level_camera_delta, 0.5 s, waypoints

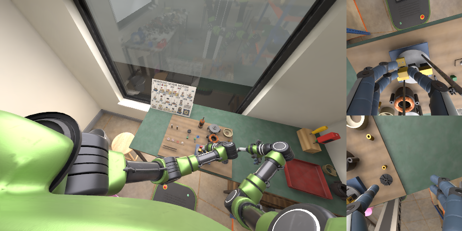R 490 803 218, 3 100 -1, 84 -3 -53, 108, tips 0 -63 145, 12 62 146, -12 62 146. L 245 844 242, 1 100 0, -80 1 59, 17, tips 0 15 145, 12 -22 147, -12 -17 149. Base. Camera 961, 0 82 57, 100 0 0

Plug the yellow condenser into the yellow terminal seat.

R500500500500500500501t500500500i500500500m500500500 L507516490499500499485t500494497i500500500m500508497 B500500500
